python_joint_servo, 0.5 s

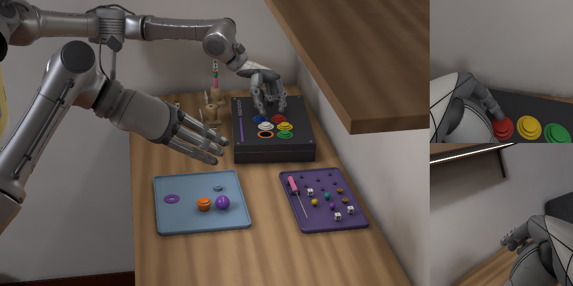R joints 20 77 17 132 -122 88 -72, 533 -350 1123, 60 45 -66, 61 -79 2, 104, tips 9 -10 133, 25 112 135, 7 113 135, -11 113 131. L joints 48 56 -41 73 -114 49 -122, 772 297 852, 15 -52 -84, -90 -43 11, 25, tips 14 -22 134, 17 -79 135, 7 -47 80, -11 -43 71. Torso joints 659. Base. Camera 488 -1433 1680, 6 88 -47, 100 -9 -2
right.servo_j([0.346, 1.339, 0.305, 2.307, -2.126, 1.528, -1.261])
right.gripper.move(0.104)
right.move_thumb(0.009, -0.010, 0.133)
right.move_index(0.025, 0.112, 0.135)
right.move_middle(0.007, 0.113, 0.135)
right.move_ring(-0.011, 0.113, 0.131)
left.servo_j([0.839, 0.981, -0.722, 1.267, -1.992, 0.847, -2.123])
left.gripper.move(0.025)
left.move_thumb(0.014, -0.022, 0.134)
left.move_index(0.017, -0.079, 0.135)
left.move_middle(0.007, -0.047, 0.080)
left.move_ring(-0.011, -0.043, 0.071)
torso.move(0.659)
base.move(0.000, 0.000, 0.000)

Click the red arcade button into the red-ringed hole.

right.servo_j([0.359, 1.338, 0.288, 2.299, -2.130, 1.527, -1.262])
left.servo_j([0.812, 0.949, -0.737, 1.222, -1.973, 0.819, -2.154])
left.move_ring(-0.011, -0.043, 0.070)
